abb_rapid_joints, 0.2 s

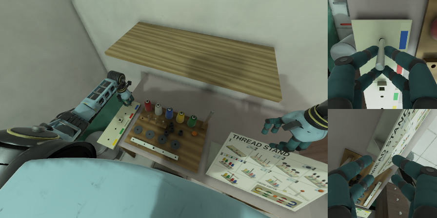R joints 79 82 -74 130 -88 95 23, 360 -300 334, 0 0 -100, -91 -41 1, 29, tips 19 -23 131, 19 23 131, -19 23 131, -19 -23 131. L joints 20 37 -17 75 -139 88 -91, 477 393 79, 0 -1 -100, -8 -100 1, 5, tips 19 9 132, 19 -12 132, -19 -6 130, -19 6 130. Torso joints 844. Base. Head 18 58. Camera 119 21 730, 50 16 -85, 31 -95 0
T_ROB_R: MoveAbsJ [79.2,82.3,-74.1,130.2,-87.7,95.2,23.5], vmax, fine, tool0;
T_ROB_R: g_MoveTo 29.5;
T_ROB_R: Set_thumb [18.6,-23.1,131.1];
T_ROB_R: Set_index [18.6,22.5,130.8];
T_ROB_R: Set_middle [-18.6,23.0,131.1];
T_ROB_R: Set_ring [-18.6,-22.6,130.9];
T_ROB_L: MoveAbsJ [20.1,37.4,-16.9,75.0,-139.4,87.9,-90.8], vmax, fine, tool0;
T_ROB_L: g_MoveTo 4.8;
T_ROB_L: Set_thumb [18.6,8.8,131.6];
T_ROB_L: Set_index [18.6,-12.1,132.0];
T_ROB_L: Set_middle [-18.6,-6.0,130.4];
T_ROB_L: Set_ring [-18.6,5.8,130.4];
Set_torso [844.5];
Set_base [0.0,0.0,0.0];
Set_head [17.9,57.9];

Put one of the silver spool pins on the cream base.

T_ROB_R: g_MoveTo 29.8;
T_ROB_R: Set_thumb [18.6,-22.9,131.0];
T_ROB_R: Set_index [18.6,22.9,130.9];
T_ROB_R: Set_middle [-18.6,23.0,130.7];
T_ROB_R: Set_ring [-18.6,-22.3,130.7];
T_ROB_L: MoveAbsJ [19.8,37.4,-17.1,75.4,-139.9,87.6,-90.4], vmax, fine, tool0;
T_ROB_L: g_MoveTo 0.0;
T_ROB_L: Set_thumb [18.6,-0.1,127.8];
T_ROB_L: Set_index [18.6,0.5,127.0];
T_ROB_L: Set_middle [-18.6,1.8,126.7];
T_ROB_L: Set_ring [-18.6,-2.0,126.7];
Set_base [-0.1,0.0,0.0];
Set_head [17.8,57.9];
